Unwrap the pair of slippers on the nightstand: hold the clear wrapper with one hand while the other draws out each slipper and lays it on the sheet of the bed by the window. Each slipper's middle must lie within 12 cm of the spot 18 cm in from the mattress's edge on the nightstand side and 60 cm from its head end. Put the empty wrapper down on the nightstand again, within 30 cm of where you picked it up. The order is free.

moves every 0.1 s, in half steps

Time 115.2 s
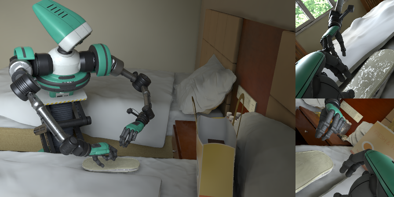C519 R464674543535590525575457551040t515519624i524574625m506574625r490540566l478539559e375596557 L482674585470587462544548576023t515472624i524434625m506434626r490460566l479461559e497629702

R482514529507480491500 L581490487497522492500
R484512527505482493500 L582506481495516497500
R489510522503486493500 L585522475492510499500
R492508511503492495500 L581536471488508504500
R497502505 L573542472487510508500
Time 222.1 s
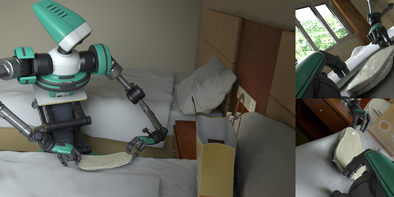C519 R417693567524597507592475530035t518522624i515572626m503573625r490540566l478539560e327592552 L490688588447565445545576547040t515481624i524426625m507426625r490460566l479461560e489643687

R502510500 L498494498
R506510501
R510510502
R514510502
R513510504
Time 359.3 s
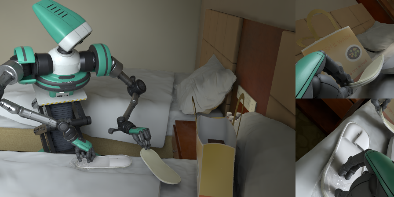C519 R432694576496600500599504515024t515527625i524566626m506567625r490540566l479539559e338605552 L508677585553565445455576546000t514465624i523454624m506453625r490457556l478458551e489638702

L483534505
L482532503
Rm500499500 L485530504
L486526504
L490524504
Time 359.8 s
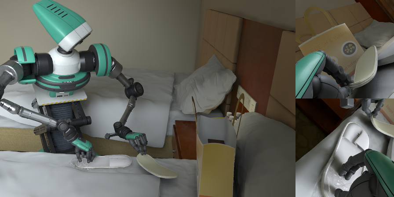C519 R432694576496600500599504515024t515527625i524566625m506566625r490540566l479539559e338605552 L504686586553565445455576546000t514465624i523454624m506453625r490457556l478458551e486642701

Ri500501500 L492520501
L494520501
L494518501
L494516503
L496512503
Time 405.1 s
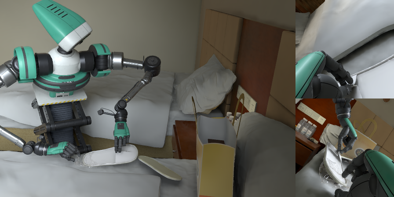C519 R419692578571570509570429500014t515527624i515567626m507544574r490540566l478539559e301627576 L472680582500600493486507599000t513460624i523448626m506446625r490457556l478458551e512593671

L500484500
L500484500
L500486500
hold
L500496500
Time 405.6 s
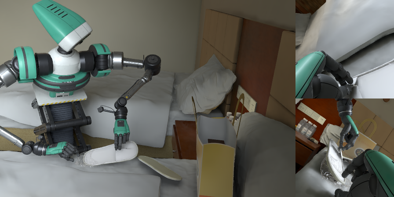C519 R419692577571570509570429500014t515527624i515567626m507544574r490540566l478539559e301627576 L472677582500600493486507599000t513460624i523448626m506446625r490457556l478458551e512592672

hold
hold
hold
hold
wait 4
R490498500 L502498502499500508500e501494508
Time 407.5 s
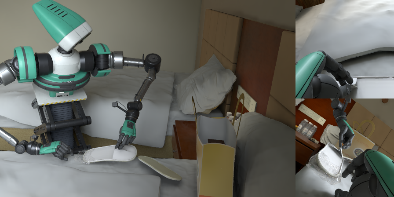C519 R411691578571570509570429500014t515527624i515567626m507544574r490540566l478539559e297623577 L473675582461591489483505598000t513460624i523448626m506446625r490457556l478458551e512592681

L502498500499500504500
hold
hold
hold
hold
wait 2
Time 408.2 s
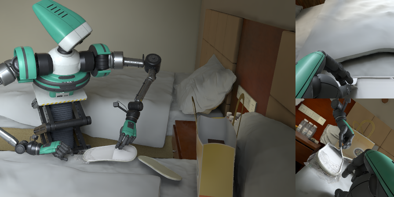C519 R411691577571570509570429500014t515527624i515567626m507544574r490540566l478539559e297623577 L473675582460591488483506598000t513460624i523448626m506446625r490457556l478458551e512592681

L499498496500500502500
L500496490501500506500
L500494486501500506500e500500488
L500494486499500506500e501502492
L500494486499500506500e501502492
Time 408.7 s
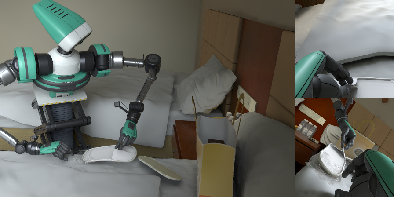C519 R411691578571570509570429500014t515527624i515567626m507544574r490540566l478539559e296623577 L473674579456589488483505598000t513460624i523448626m506446625r490457556l478458551e512592679

L502492486499500506500e498504490
L502494486501500508500e499504492
L502494488501500508500e498506490
L500496486499500506500
L500494486499500506500
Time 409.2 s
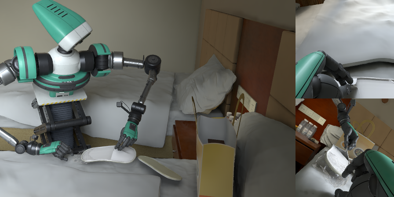C519 R411691577571570509570429500014t515527624i515567626m507544574r490540566l478539559e297623577 L473673575451587488483504598000t513460624i523448626m506446625r490457556l478458551e512593677

L500494486499500506500
L500494488499500506500
hold
L500498498500500502500
hold
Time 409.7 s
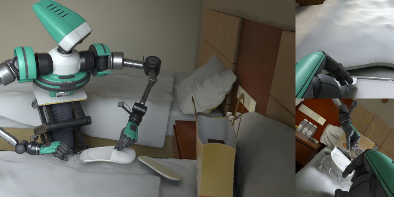C519 R411691577571570509570429500014t515527624i515567626m507544574r490540566l478539559e297623577 L473672573448584488483503598000t513460624i523448626m506446625r490457556l478458551e512594676

L500498500
hold
hold
hold
hold
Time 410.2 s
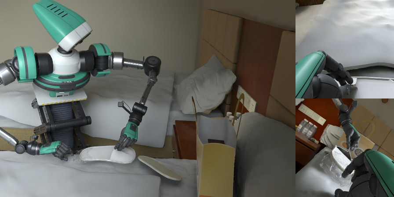C519 R411691577571570509570429500014t515527624i515567626m507544574r490540566l478539559e297623577 L473671573448584488483503598000t513460624i523448626m506446625r490457556l478458551e512594676

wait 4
R496488503499500496500t500497500i500502500 L500492500
R491478505499500492500t500491500i500508500 L500484500
R487474506499500492500t500487500i500512500 L500478500
R489472506501500492500i500510500 L500478502
R489472506501500492500 L500478502
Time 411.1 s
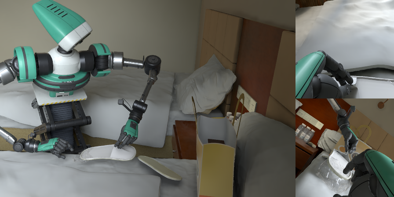C519 R409686578575566509566425500031t515515624i515578626m507544574r490540566l478539559e294620578 L473668573448584488483503598000t513460624i523448626m506446625r490457556l478458551e512593677

R489472506500500490500 L500476500
R491474507500500488500 L500476500
R493476507500500486500 L500478500
R497478507500500484500 L500478500e500486502
R499480506499502482500 L500478500
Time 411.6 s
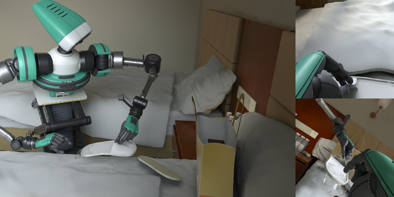C519 R407679580582557509557418500033t515513624i515580626m507544574r490540566l478539559e292618579 L473662573448584488483503598000t513460624i523448626m506446625r490457556l478458551e512591679

R501482508499502480500 L498476500
R501482508499502480500 L500478500
R501482508499500482500e502518510 L500478500
R501484506500500484500e500518514 L500480500
R501490504500500490500
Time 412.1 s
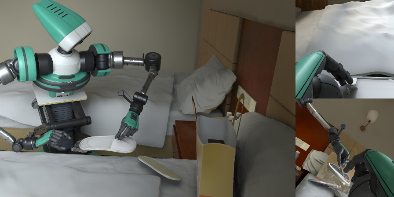C519 R408674582590543507543410500033t515513624i515580626m507544574r490540566l478539559e292622582 L473657573448584488483503598000t513460624i523448626m506446625r490457556l478458551e512589680

L500494500
L498500502
hold
hold
hold
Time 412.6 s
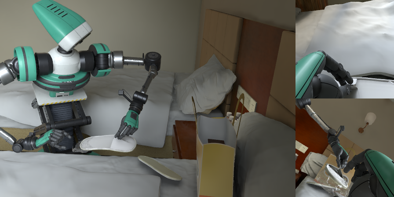C519 R408674582591541508541409500033t515513624i515580626m507544574r490540566l478539559e292623582 L473656573448584488483503598000t513460624i523448626m506446625r490457556l478458551e512589680

hold
hold
hold
hold
hold
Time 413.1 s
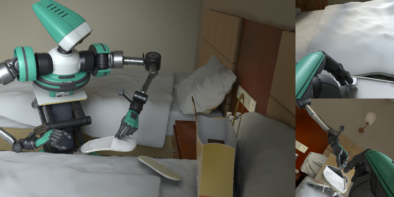C519 R408674582591541508542409500033t515513624i515580626m507544574r490540566l478539559e292623582 L473656573448584488483503598000t513460624i523448626m506446625r490457556l478458551e512589680

hold
hold
hold
hold
hold
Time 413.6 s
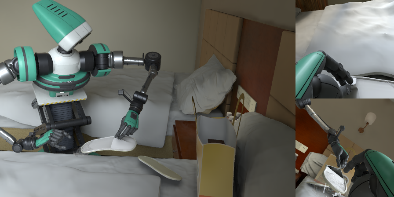C519 R408674582591541508542409500033t515513624i515580626m507544574r490540566l478539559e292623582 L473656573448584488483503598000t513460624i523448626m506446625r490457556l478458551e512589680

hold
hold
hold
hold
hold
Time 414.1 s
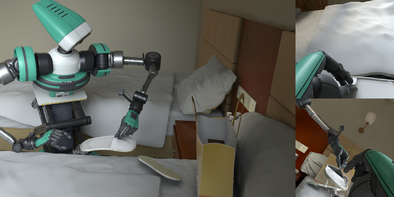C519 R408674582591541508542409500033t515513624i515580626m507544574r490540566l478539559e292623582 L473656573448584488483503598000t513460624i523448626m506446625r490457556l478458551e512589680

hold
hold
hold
hold
hold
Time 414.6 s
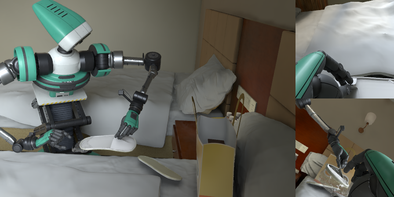C519 R408674582591541508542409500033t515513624i515580626m507544574r490540566l478539559e292623582 L473656573448584488483503598000t513460624i523448626m506446625r490457556l478458551e512589680

hold
hold
hold
hold
hold
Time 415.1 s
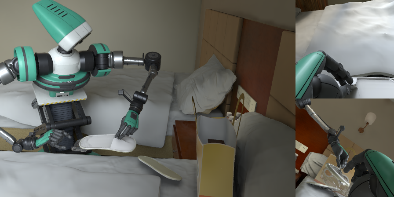C519 R408674582591541508542409500033t515513624i515580626m507544574r490540566l478539559e292623582 L473656573448584488483503598000t513460624i523448626m506446625r490457556l478458551e512589680

hold
hold
hold
hold
hold
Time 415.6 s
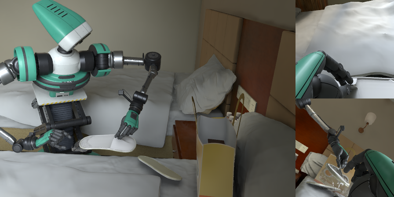C519 R408674582591541508542409500033t515513624i515580626m507544574r490540566l478539559e292623582 L473656573448584488483503598000t513460624i523448626m506446625r490457556l478458551e512589680

hold
hold
hold
hold
hold
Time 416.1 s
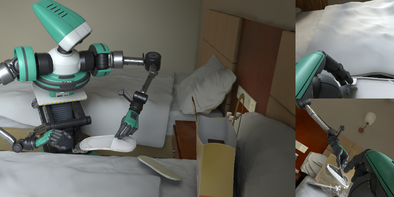C519 R408674582591541508542409500033t515513624i515580626m507544574r490540566l478539559e292623582 L473656573448584488483503598000t513460624i523448626m506446625r490457556l478458551e512589680

hold
hold
hold
hold
hold
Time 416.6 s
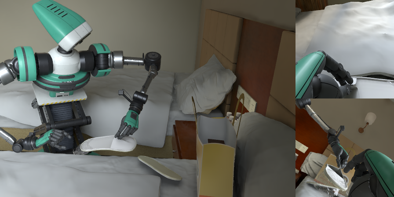C519 R408674582591541508542409500033t515513624i515580626m507544574r490540566l478539559e292623582 L473656573448584488483503598000t513460624i523448626m506446625r490457556l478458551e512589680

hold
hold
hold
hold
hold
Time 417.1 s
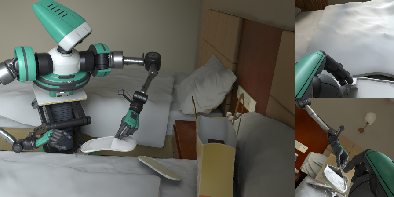C519 R408674582591541508542409500033t515513624i515580626m507544574r490540566l478539559e292623582 L473656573448584488483503598000t513460624i523448626m506446625r490457556l478458551e512589680

hold
hold
hold
hold
hold
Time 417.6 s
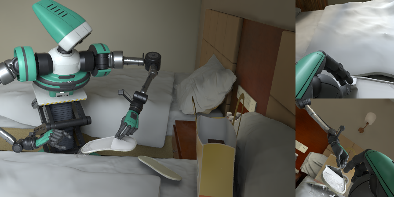C519 R408674582591541508542409500033t515513624i515580626m507544574r490540566l478539559e292623582 L473656573448584488483503598000t513460624i523448626m506446625r490457556l478458551e512589680

R506502499t500498500i500502500 L500494500
R512504498t500493500i500507500 L500490500
R516506498t500487500i500513500 L500488500
R516506498 L500488500
R516506498 L500488500
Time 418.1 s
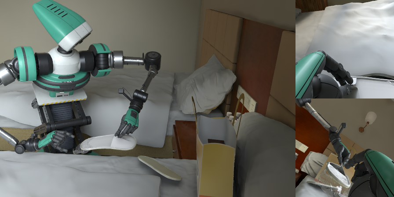C519 R411675581591541508542409500052t515501624i515593626m507544574r490540566l478539559e294625582 L473654573448584488483503598000t513460624i523448626m506446625r490457556l478458551e512588681

R516504498 L500488500
R520502499 L500488500
R522502501 L500488500
R524502500
R526500500
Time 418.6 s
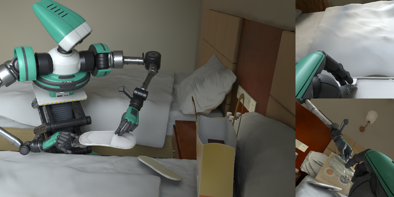C519 R416676581591541508541409500054t515500624i515593626m507544574r490540566l478539559e298629582 L473652573448584488483504598000t513460624i523448626m506446625r490457556l478458551e512588681

R526498500
R526498500
R526498498
R526500500
R526500500
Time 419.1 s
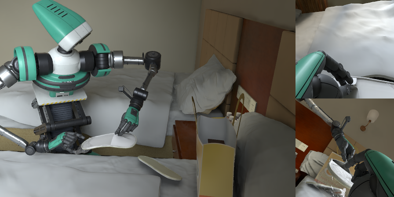C519 R424676581591541508541409500054t515500624i515593626m507544574r490540566l478539559e302633581 L473652573448584488483503598000t513460624i523448626m506446625r490457556l478458551e512588681

R524498500
R516492500
R508486501
R500484500
R498482500
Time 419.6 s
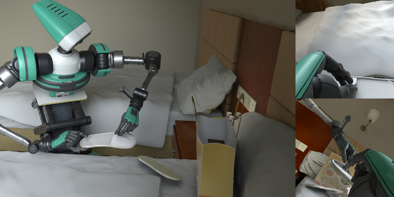C519 R427674581591542507542409500054t515500624i515593626m507544574r490540566l478539559e303634581 L473652573448584488483503598000t513460624i523448626m506446625r490457556l478458551e512588681

R498482500
R498484500
R498490500
hold
R500498500
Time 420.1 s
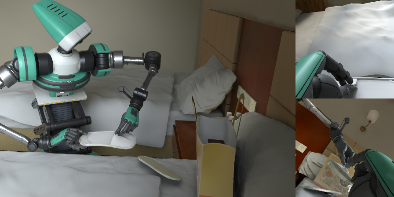C519 R427671581591541508542409500054t515500624i515593626m507544574r490540566l478539559e302632580 L473652573448584488483503598000t513460624i523448626m506446625r490457556l478458551e512588681

hold
hold
R500500500
hold
hold
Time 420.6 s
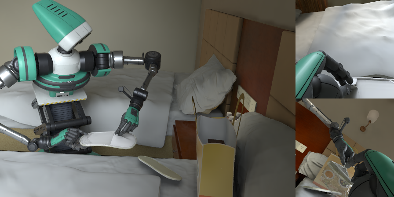C519 R427671581591541508542409500054t515500624i515593626m507544574r490540566l478539559e302632580 L473652573448584488483503598000t513460624i523448626m506446625r490457556l478458551e512588681

hold
hold
hold
hold
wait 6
R498498500t500502500
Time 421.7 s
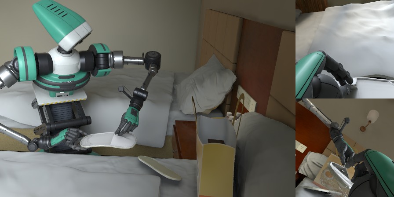C519 R427671581591541508542409500054t515500624i515593626m507544574r490540566l478539559e302632580 L473652573448584488483503598000t513460624i523448626m506446625r490457556l478458551e512588681

R494496501t500505500i500496500
R492496499t500505500
R494496499t500505500i500496500
R494496501t500505500i500496500
R494496501t500505500
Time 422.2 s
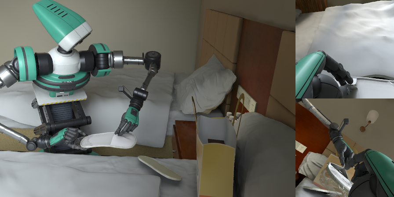C519 R425670581591541508542409500044t515506624i515588626m507544574r490540566l478539559e301631580 L473652573448584488483503598000t513460624i523448626m506446625r490457556l478458551e512588681

R492496501t500504500i500496500
R492494499t500504500i500496500
R492494499t500504500i500496500
R494496501t500504500i500496500
R494498501t500503500i500496500
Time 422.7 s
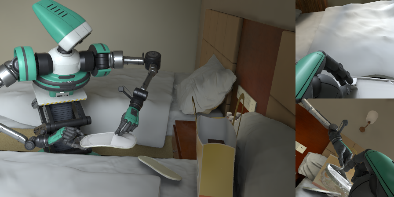C519 R423669581591541508542409500035t515513624i515582626m507544574r490540566l478539559e299630581 L473652573448584488483503598000t513460624i523448626m506446625r490457556l478458551e512588681

R494496501t500503500i500496500
R492496499t500503500i500495500
R492496499t500504500i500495500
R494496501t500504500i500494500
R494496501t500504500i500494500
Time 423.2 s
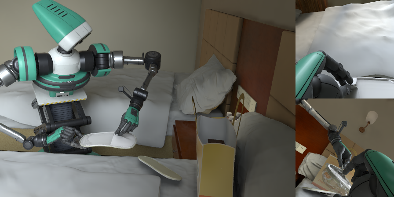C519 R422668581591541508542409500026t515518624i515575626m507544574r490540566l478539559e298628581 L473652573448584488483503598000t513460624i523448626m506446625r490457556l478458551e512588681

Rt500504500i500494500
R496502501t500504500i500494500
R498506500t500504500i500494500
R496508501t500504500i500494500
R496506501t500504500i500493500
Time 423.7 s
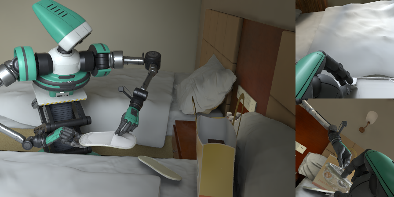C519 R421669581591541508542409500016t515523624i515565626m507544574r490540566l478539559e297628581 L473652573448584488483503598000t513460624i523448626m506446625r490457556l478458551e512588681

R498504500t500505500i500493500
R498504500t500505500i501493500
R498506500t500505500i501493500
R496506501t500505500i501493500
R496506501t500505500i501493499
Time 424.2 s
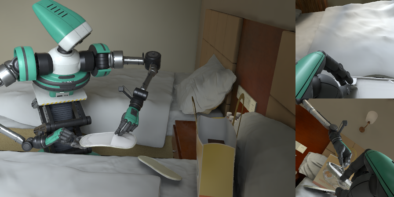C519 R420671581591541508541409500004t515531625i516555626m507544574r490540566l478539559e298628581 L473652573448584488483503598000t513460624i523448626m506446625r490457556l478458551e512588681

Rt500505500i501493498
R498504500t500505500i501494498
Rt500506500
Rt500506500i500498500
Rt500507499
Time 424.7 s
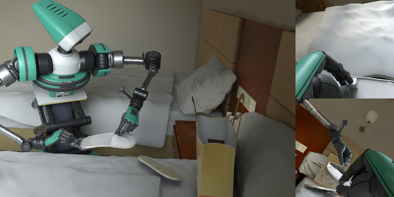C519 R419672581591541508542409500000t515536625i517550625m507544574r490540566l478539559e298629581 L473652573448584488483503598000t513460624i523448626m506446625r490457556l478458551e512588681

Rt500509499
Rt501508498i501496499
Rt501515495i502490496m500500499r500501498l500500499
Rt502520493i503483493m500500497r500500497l501500497
Rt502521492i503481492r500500497
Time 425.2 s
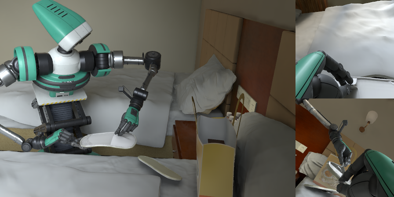C519 R419672581591541508542409500000t515538625i517551626m507544572r490540564l479539558e298629581 L473652573448584488483503598000t513460624i523448626m506446625r490457556l478458551e512588681

Rm500500497r500500497l501501497
Rm500500497r500500497
Rm500500497r500500497l500500498
Rm500500497r500500497l500500498
Rm500500497l500500498
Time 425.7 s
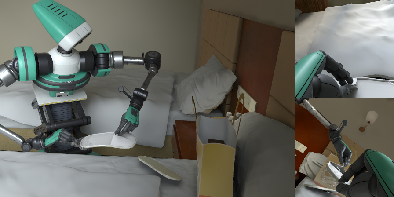C519 R419672581591541508542409500000t515537626i517550625m507544568r490540560l479540554e298629581 L473652573448584488483503598000t513460624i523448626m506446625r490457556l478458551e512588681

Rm500500497r500501497l500501498 L504498501
Rm500500497l500501498 L510498500
L514498500
Rm500501498r500501499l500501499 L516498498
L516496498
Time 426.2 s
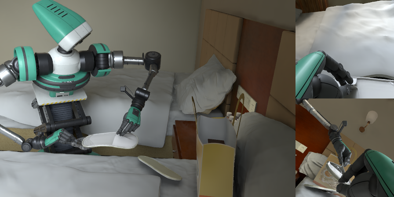C519 R419672581591541508542409500000t515537626i517550625m507544563r490541557l478541551e298629581 L476652572448584488483503598000t513460624i523448626m506446625r490457556l478458551e512588682

Rr499501499 L514496498
Rr499501499 L514498500
L516498500
Rr500501499 L516498500
L518496497
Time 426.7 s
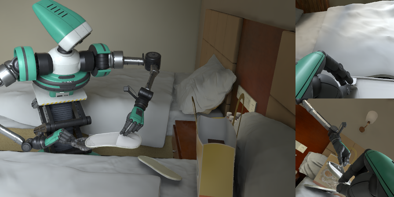C519 R419672581591541508542409500000t515537626i517550625m507545563r490542556l478542551e298629581 L480651572448584488483503598000t513460624i523448626m506446625r490457556l478458551e512589682

L522496497
L526496498
L528498498
L528498498
L528498498
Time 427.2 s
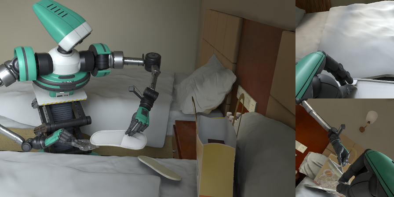C519 R419672581591541508542409500000t515537626i517550625m507545563r490543556l478542551e298629581 L486651571448584488483503598000t513460624i523448626m506446625r490457556l478458551e512590683

L528496498
L528498498
L528498496
L528496496
L528496498
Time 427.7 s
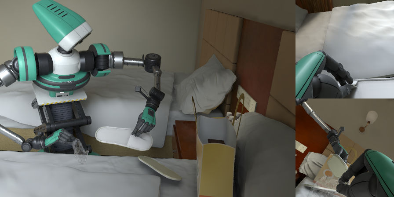C519 R419672581591541508542409500000t515537626i517550625m507545563r490543556l478542551e298629581 L494650570448584488483503598000t513460624i523448626m506446625r490457556l478458551e512591682

L528498498
L526498498
L518498497
L508498499
hold
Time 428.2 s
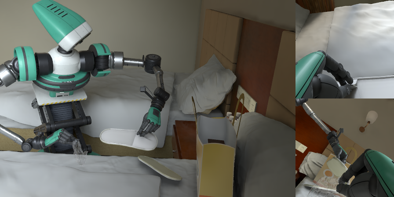C519 R419672581591541508542409500000t515537626i517550625m507545563r490543556l478542551e298629581 L499650570448584488483503598000t513460624i523448626m506446625r490457556l478458551e512592681

hold
hold
hold
hold
hold
